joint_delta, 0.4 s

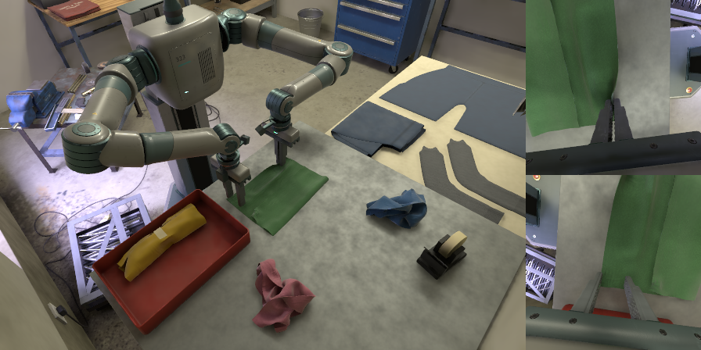R joints 103 41 -114 118 -89 72 -17, 526 -196 19, 1 0 -100, 100 5 1, 46. L joints 82 23 -88 112 -97 92 3, 514 37 13, 0 0 -100, -100 -6 0, 5. Torso joints 657. Base. Camera 1126 -593 887, -51 45 -73, 70 71 -5

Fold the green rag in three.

R503503501508499502505499 L498500498499497498499501 B500500500
